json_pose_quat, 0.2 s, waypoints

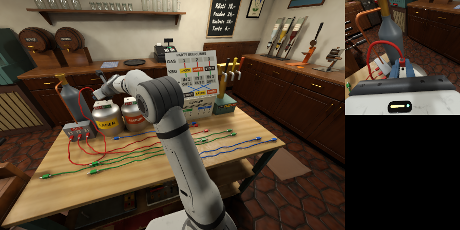R 723 399 1063, 54 68 -49, 78 -62 1, 15. Base. Camera 8 129 1396, 78 -20 -60, -24 -97 0
{"arm": {"position": [0.723, 0.399, 1.063], "rotation": [0.219, -0.775, -0.377, -0.458], "gripper": 0.015}, "base": [0.000, 0.000, 0.000]}

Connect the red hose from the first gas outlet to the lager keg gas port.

{"arm": {"position": [0.722, 0.399, 1.058], "rotation": [0.218, -0.774, -0.378, -0.459], "gripper": 0.000}}
